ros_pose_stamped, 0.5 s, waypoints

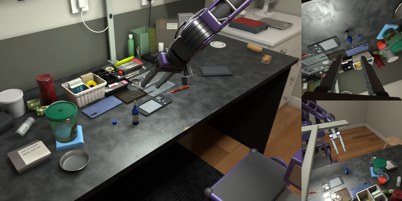R 530 215 191, 59 11 -80, 24 92 31, 44. Camera -25 716 614, 62 -56 -54, -67 -74 0
pose: {position: {x: 0.5297, y: 0.2150, z: 0.1914}, orientation: {x: 0.164, y: 0.934, z: 0.112, w: 0.296}}
gripper: {position: 0.0441}

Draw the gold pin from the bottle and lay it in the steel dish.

pose: {position: {x: 0.5661, y: 0.2323, z: 0.1409}, orientation: {x: 0.022, y: 0.942, z: -0.003, w: 0.335}}
gripper: {position: 0.0411}
